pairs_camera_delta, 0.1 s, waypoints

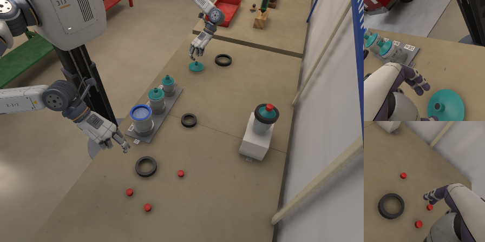R -239 71 762, 0 63 78, 92 31 -25, 96, tips 15 -10 124, 24 104 125, 6 105 126, -9 40 66, -21 39 59. L 85 -365 1251, 0 63 78, 80 -47 37, 43, tips 15 -17 124, 23 -76 126, 7 -75 125, -10 -40 66, -22 -39 59. Base. Camera 1731, -1 -63 -78

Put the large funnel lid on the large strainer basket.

R: position x=+1 y=+0 z=+0 thumb thumb_x=+0 thumb_y=+0 thumb_z=+0 index index_x=+0 index_y=+1 index_z=+0 middle middle_x=+0 middle_y=+0 middle_z=+0 ring ring_x=+0 ring_y=+0 ring_z=-1 little little_x=+0 little_y=+0 little_z=+0 | L: position x=+0 y=+16 z=+20 rotation rx=+0.4 ry=+0.2 rz=+0.3 grip=-10 thumb thumb_x=+0 thumb_y=-4 thumb_z=+0 index index_x=+0 index_y=+6 index_z=+0 middle middle_x=+0 middle_y=+5 middle_z=+0 ring ring_x=+0 ring_y=+1 ring_z=-1 little little_x=+0 little_y=+1 little_z=-1 | base forward=+0 left=+0 turn_left=+0.0
